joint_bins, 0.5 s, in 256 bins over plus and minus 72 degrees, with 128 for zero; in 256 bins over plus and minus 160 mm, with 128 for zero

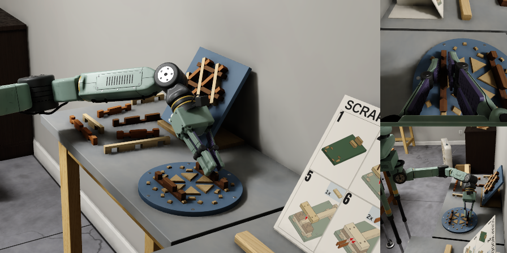R joints -18 83 76 82 62 62 45, 725 -414 54, -19 -80 -57, -98 22 2, 15. Torso joints 580. Base. Camera -141 -1169 609, 67 64 -38, 71 -71 4

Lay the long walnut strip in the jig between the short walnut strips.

108 136 129 149 136 116 101 63 128 128 128 128
